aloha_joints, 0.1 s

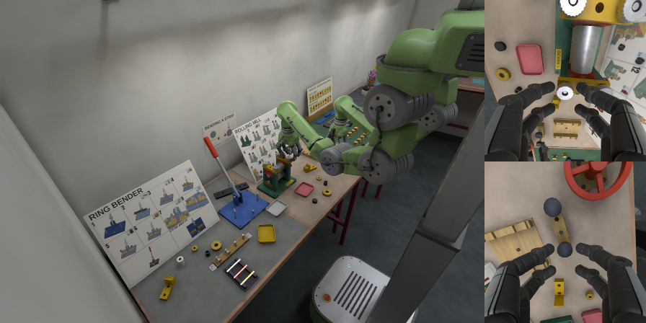R joints 13 -14 30 95 56 -143 -121, 411 -271 95, 0 1 -100, -96 27 0, 30, tips 18 -23 146, 18 23 146, -18 22 146, -18 -22 147. L joints -17 -5 56 59 138 135 -28, 501 26 165, 1 -16 -99, 100 5 0, 29, tips 18 23 146, 18 -23 146, -18 -23 147, -18 23 146. Torso joints 823. Base. Camera -63 849 841, 61 -55 -58, -71 -71 -7
[-0.305, -0.096, 0.981, 1.036, 2.413, 2.360, -0.481, 0.23, 0.018, 0.023, 0.146, 0.018, -0.023, 0.146, -0.018, -0.023, 0.147, -0.018, 0.023, 0.146, 0.222, -0.251, 0.521, 1.657, 0.985, -2.490, -2.115, 0.23, 0.018, -0.023, 0.146, 0.018, 0.023, 0.146, -0.018, 0.022, 0.146, -0.018, -0.022, 0.147, 0.823, 0.000, 0.000, 0.000]

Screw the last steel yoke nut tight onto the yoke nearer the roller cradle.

[-0.318, -0.124, 0.935, 1.142, 2.399, 2.310, 0.031, 0.23, 0.018, 0.023, 0.146, 0.018, -0.022, 0.146, -0.018, -0.023, 0.147, -0.018, 0.023, 0.147, 0.223, -0.250, 0.519, 1.657, 0.982, -2.487, -2.117, 0.23, 0.018, -0.022, 0.146, 0.018, 0.022, 0.146, -0.018, 0.022, 0.146, -0.018, -0.022, 0.146, 0.824, 0.000, 0.000, 0.000]
